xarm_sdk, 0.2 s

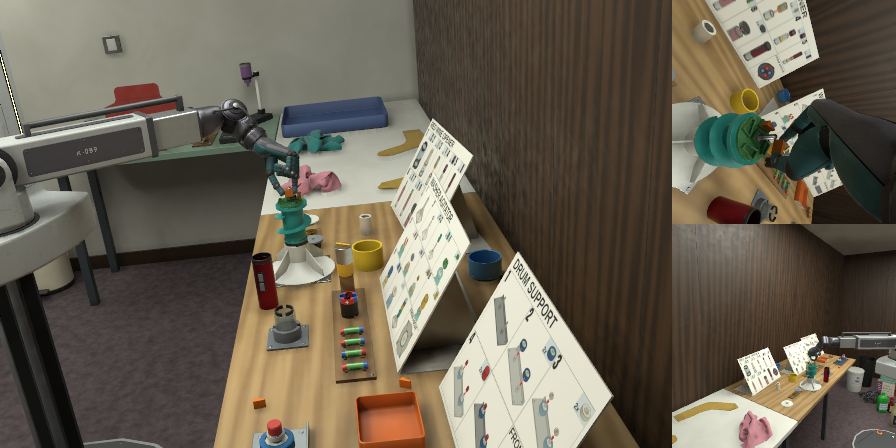R 526 440 997, 21 -42 -88, 91 41 2, 1, tips 15 33 122, 15 65 123, 7 33 74, -8 29 67, -18 30 60. Base. Camera 1253 -1065 1555, -35 86 -37, 94 33 -10
arm.set_servo_cartesian([525.8, 440.2, 997.0, 178.4, 28.2, 113.3])
arm.set_gripper_position(8)
arm.move_thumb(15.1, 32.9, 121.9)
arm.move_index(15.4, 64.7, 122.6)
arm.move_middle(6.7, 32.7, 74.1)
arm.move_ring(-8.4, 28.9, 66.9)
arm.move_little(-17.6, 30.4, 59.6)
base.move(0.0, 0.0, 0.0)

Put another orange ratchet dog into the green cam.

arm.set_servo_cartesian([525.5, 439.3, 991.8, 178.2, 28.2, 113.2])
arm.set_gripper_position(0)
arm.move_thumb(15.7, 40.0, 119.9)
arm.move_index(16.4, 58.9, 121.8)
arm.move_middle(6.6, 32.6, 73.8)
arm.move_ring(-8.8, 29.0, 65.1)
arm.move_little(-16.1, 30.8, 61.3)
